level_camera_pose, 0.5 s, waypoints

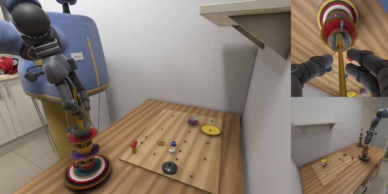R -210 207 456, 26 96 11, -22 -5 97, 23, tips 0 -23 177, 15 23 178, -15 22 178. Base. Camera 475, 0 35 94, 100 1 0
R448552364526596511478495597023t500500500i500500500m500500500 B500500500

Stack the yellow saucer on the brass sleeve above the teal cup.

R472550380522597508482496598092t500462499i500537500m500537500
